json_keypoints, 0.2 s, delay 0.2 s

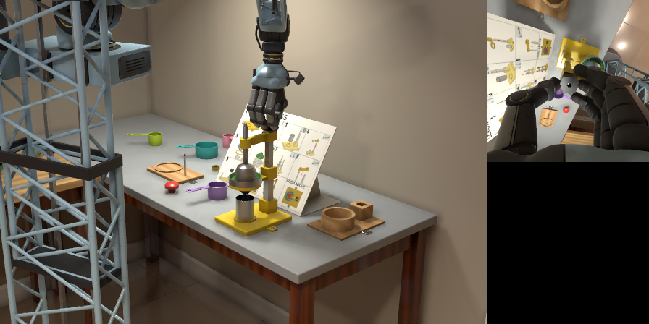R 420 -364 306, -4 1 -100, -99 13 5, 30, tips 0 -25 176, 30 18 177, 0 28 179, -30 19 176. Base. Camera -1373 -1224 851, 84 44 -32, 47 -88 1
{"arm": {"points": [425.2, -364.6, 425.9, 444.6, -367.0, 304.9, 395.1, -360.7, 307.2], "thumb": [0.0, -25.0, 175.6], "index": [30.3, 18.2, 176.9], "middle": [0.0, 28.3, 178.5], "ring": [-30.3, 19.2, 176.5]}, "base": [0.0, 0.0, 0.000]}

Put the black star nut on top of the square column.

{"arm": {"points": [424.0, -369.1, 426.3, 431.7, -378.0, 305.6, 408.4, -352.0, 307.2], "thumb": [0.0, -18.2, 173.5], "index": [30.3, 18.1, 177.0], "middle": [0.0, 16.3, 175.3], "ring": [-30.3, 19.1, 176.5]}}
